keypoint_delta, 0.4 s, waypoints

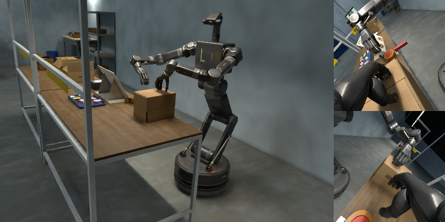R -162 511 2182, 11 98 -18, 58 -21 -78, 70, tips 15 5 125, 21 89 125, 4 90 125, -12 90 122, -27 89 109. L -2 503 1987, -1 100 0, 63 0 -78, 51, tips 16 -14 124, 21 -81 125, 4 -78 125, -12 -81 122, -28 -83 110. Base. Camera 1491, 2 32 95, 100 -5 0

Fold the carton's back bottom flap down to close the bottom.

R512544602518504479514480473t500500500i500500500m500501501r500500500l499503499 L501510498503500497497500504t499500500i500502500m500497501r500500500l500500500 B501500500
